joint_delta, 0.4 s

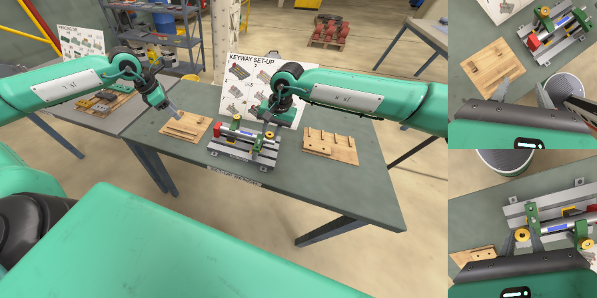R joints 98 16 -97 93 -83 85 -99, 566 17 146, 0 -1 -100, 7 100 -1, 31. L joints 103 83 -97 121 -82 70 -8, 509 375 191, 30 -30 -90, -71 -71 0, 55. Torso joints 636. Base. Camera 126 30 561, 59 23 -78, 36 -93 0

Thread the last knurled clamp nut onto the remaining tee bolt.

R493466502491496493422490 L500500500500500500501500
